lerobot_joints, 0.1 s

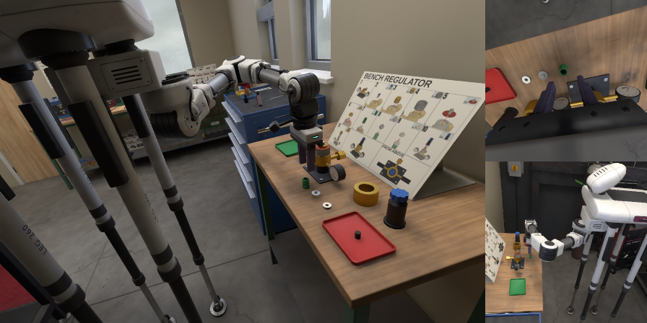R joints -53 101 90 134 -98 -83 -79, 577 -81 935, 0 1 -100, 1 100 1, 42. Torso joints 654. Base. Camera 309 -633 1282, 12 88 -46, 96 -22 -17
{"j1.pos": -53.5, "j2.pos": 100.9, "j3.pos": 90.3, "j4.pos": 133.7, "j5.pos": -97.6, "j6.pos": -82.7, "j7.pos": -79.2, "grip.pos": 38, "t1.pos": 653.6, "forward.pos": 0.0, "left.pos": 0.0, "turn_left.pos": 0.0}

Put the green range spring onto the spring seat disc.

{"j1.pos": -52.7, "j2.pos": 99.1, "j3.pos": 93.7, "j4.pos": 135.0, "j5.pos": -94.0, "j6.pos": -81.2, "j7.pos": -81.2, "grip.pos": 38, "t1.pos": 653.7, "forward.pos": 0.2, "left.pos": -0.1, "turn_left.pos": 0.0}
